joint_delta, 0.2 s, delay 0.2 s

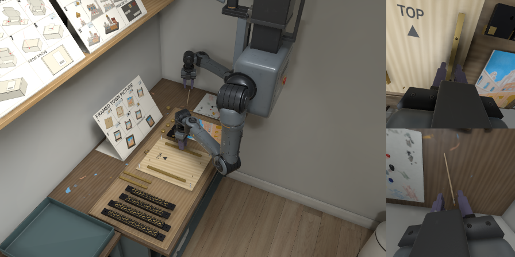R joints 25 8 26 67 -49 -95 -87, 533 -399 92, 0 1 -100, 94 34 0, 35. L joints -7 4 -31 103 3 -95 28, 340 71 53, 0 0 -100, 0 -100 0, 24. Torso joints 557. Base. Camera -240 1229 1370, 30 -67 -68, -90 -43 2

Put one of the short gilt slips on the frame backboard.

L497482623542482451394506
